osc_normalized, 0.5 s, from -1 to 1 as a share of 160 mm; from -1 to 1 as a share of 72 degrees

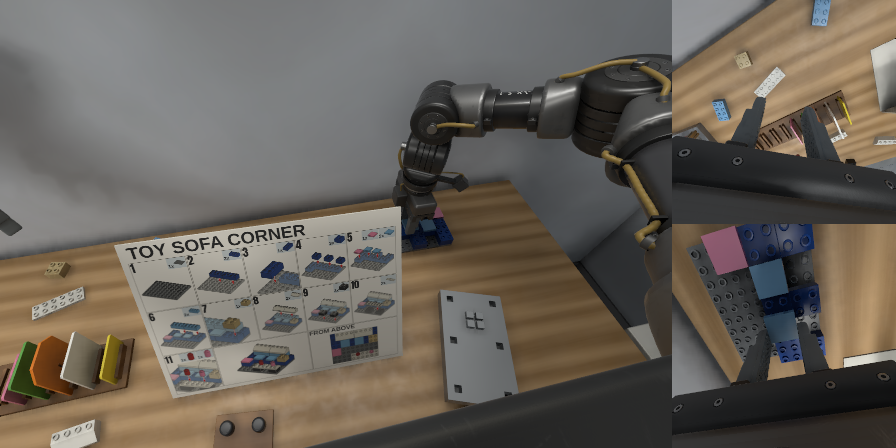R 544 -274 55, 0 0 -100, -100 3 0, 31. L 548 439 243, 0 0 -100, -66 -75 0, 42. Base. Head -12 52. Camera 124 -15 644, 60 -13 -79, -21 -98 0

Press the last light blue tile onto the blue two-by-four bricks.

[0.009, 0.008, -0.066, 0.000, 0.000, 0.006, 1.00, 0.000, 0.000, 0.000, 0.000, 0.000, 0.000, 0.24, 0.000, 0.000, 0.000, 0.000, 0.000]
